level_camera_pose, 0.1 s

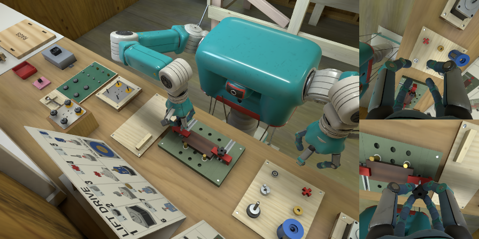R -42 637 475, 0 100 1, -33 -1 94, 26, tips 0 -19 122, 18 0 123, 0 20 123, -18 0 123. L 298 558 289, 0 100 0, 53 0 -85, 46, tips 0 29 123, 29 0 123, 0 -30 123, -29 0 123. Base. Camera 735, -6 79 60, 100 7 0
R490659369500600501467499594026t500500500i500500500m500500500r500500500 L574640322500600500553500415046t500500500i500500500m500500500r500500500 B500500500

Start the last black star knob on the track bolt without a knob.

R490662369500600501467499594011t500507497i489501495m499485493r513501494
